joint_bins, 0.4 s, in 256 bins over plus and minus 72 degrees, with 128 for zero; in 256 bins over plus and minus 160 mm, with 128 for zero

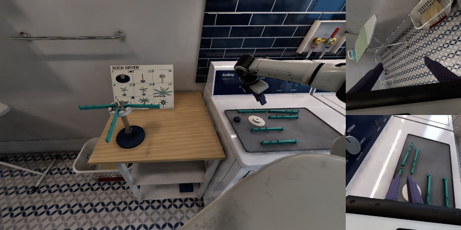R joints 113 79 -123 85 -123 99 115, 355 -704 105, -25 -63 -74, -93 36 1, 22. L joints -17 55 60 129 -117 98 -49, 381 538 209, 68 20 -71, -51 -56 -65, 128. Torso joints 397. Base. Camera 141 -44 477, 64 -39 -67, -52 -85 0

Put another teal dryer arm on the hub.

110 119 128 81 138 109 120 43 128 128 128 128 128 128 128 255 128 128 128 128
